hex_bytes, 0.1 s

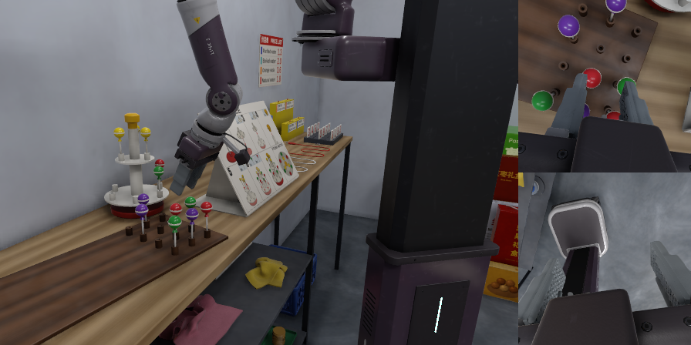R 502 78 1237, 0 100 0, 98 0 22, 94. L -159 265 798, -42 88 21, 41 -2 91, 38. Base. Camera 401, 1 28 96, 100 -3 0

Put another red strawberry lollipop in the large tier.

7FA8047FF8058078000007D47E285B800800800994800800800
